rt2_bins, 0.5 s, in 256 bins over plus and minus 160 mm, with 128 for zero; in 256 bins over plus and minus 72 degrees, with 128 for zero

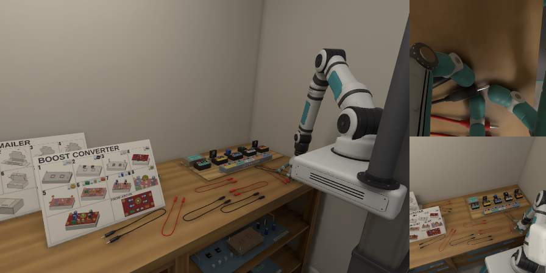R 392 -265 -1, 1 -2 -100, -45 89 -2, 22, tips 0 -19 131, 110 -35 132, 11 16 132, -12 15 132, -110 -35 132. Base. Camera -198 864 570, 76 -59 -28, -60 -80 4

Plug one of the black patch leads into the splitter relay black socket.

0 127 128 124 128 128 129 210 128 126 130 128 128 128 129 129 129 128 129 129 127 127 127 128 128 128
